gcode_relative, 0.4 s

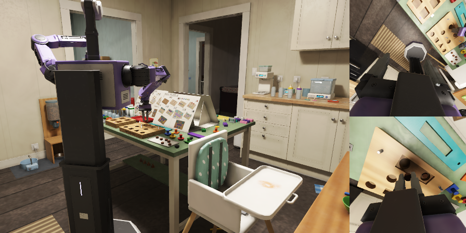R 583 -95 86, -1 0 -100, 18 -98 0, 19. L 475 253 460, 0 0 -100, 0 -100 0, 94. Base. Camera -1061 -642 504, 96 18 -22, 18 -98 0

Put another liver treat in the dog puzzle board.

T1 G91 G1 X7.4 Y3.6 Z-27.1 A0.0 B0.0 C0.0 S16.4
